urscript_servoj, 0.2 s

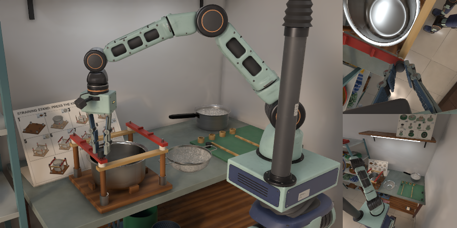R joints -50 36 8 78 -5 66 107, 355 472 1079, 0 0 -100, -75 -66 0, 24. Torso joints 425. Base. Camera -652 916 1551, 77 -55 -32, -58 -82 1
servoj([-0.8789, 0.6326, 0.1359, 1.3617, -0.0828, 1.1516, 1.8737])
rq_move(210)
set_torso([0.425])
set_base([0.000, 0.000, 0.0000])

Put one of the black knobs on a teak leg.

servoj([-0.8793, 0.6369, 0.1351, 1.3691, -0.0833, 1.1396, 1.8742])
rq_move(254)
